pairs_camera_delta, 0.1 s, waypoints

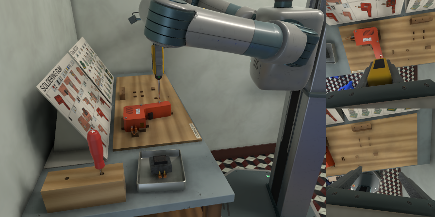R -13 -307 1249, 3 90 43, 13 -43 89, 128. L -19 -149 956, 4 90 43, -16 -42 89, 42. Base. Camera 475, -3 -90 -43

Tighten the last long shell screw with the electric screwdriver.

R: position x=+0 y=+0 z=-1 | L: position x=+2 y=+23 z=+13 grip=-10 | base forward=+1 left=+0 turn_left=+0.0
